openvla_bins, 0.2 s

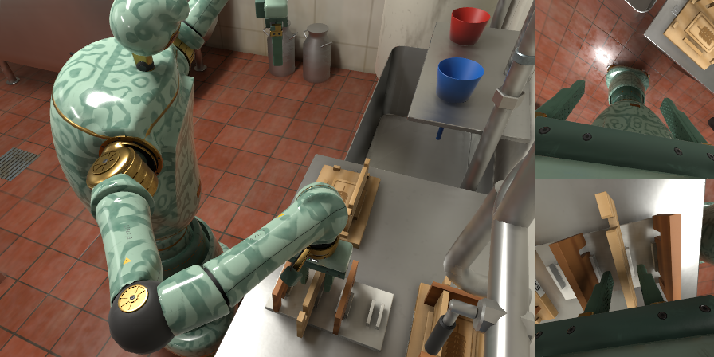R 93 196 766, 6 70 71, -92 -24 31, 36. L 24 -308 936, 6 69 72, -2 72 -69, 110. Base. Camera 758, -6 -69 -72

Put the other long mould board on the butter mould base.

129 134 134 128 128 128 83 128 128 128 128 128 128 255 128 128 128
